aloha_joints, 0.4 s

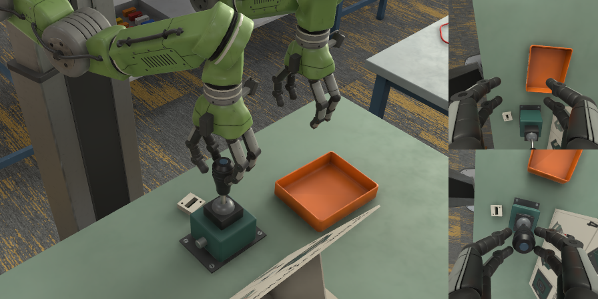R joints -4 -26 81 60 115 154 119, 459 -173 192, 0 0 -100, 100 -1 0, 36, tips 18 -26 146, 18 26 146, -18 26 146, -18 -26 147. L joints -18 -6 58 66 107 163 -70, 486 70 181, 0 0 -100, 97 -26 0, 75, tips 18 45 147, 18 -45 147, -18 -45 147, -18 45 147. Torso joints 828. Base. Camera 854 -740 827, -43 62 -65, 82 57 0
[-0.307, -0.110, 1.019, 1.149, 1.865, 2.837, -1.229, 0.59, 0.018, 0.045, 0.147, 0.018, -0.045, 0.147, -0.018, -0.045, 0.147, -0.018, 0.045, 0.147, -0.065, -0.449, 1.413, 1.046, 2.011, 2.679, 2.082, 0.28, 0.018, -0.026, 0.146, 0.018, 0.026, 0.146, -0.018, 0.026, 0.146, -0.018, -0.026, 0.147, 0.828, 0.000, 0.000, 0.000]

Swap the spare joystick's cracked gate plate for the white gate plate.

[-0.307, -0.110, 1.019, 1.149, 1.865, 2.837, -1.229, 0.60, 0.018, 0.045, 0.147, 0.018, -0.046, 0.147, -0.018, -0.046, 0.147, -0.018, 0.046, 0.147, -0.066, -0.449, 1.417, 1.041, 2.008, 2.683, 2.077, 0.16, 0.018, -0.016, 0.146, 0.018, 0.016, 0.146, -0.018, 0.017, 0.146, -0.018, -0.016, 0.147, 0.829, 0.000, 0.000, 0.000]
